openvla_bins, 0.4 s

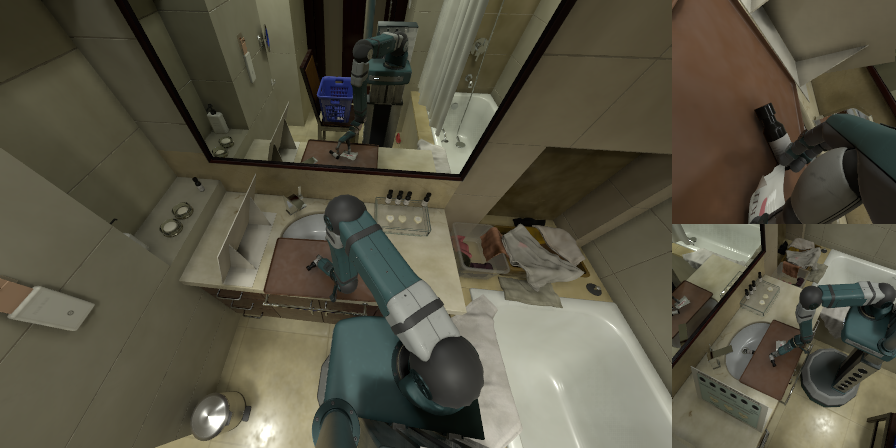R -35 199 1022, 11 22 97, -77 -59 22, 60, tips 15 14 126, 20 87 126, 3 90 124. Base. Head 8 55. Camera 1755, 0 -58 -82

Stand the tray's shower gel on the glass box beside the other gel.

127 127 128 126 129 128 255 131 121 123 129 133 126 129 137 126 128 128 128 128 128
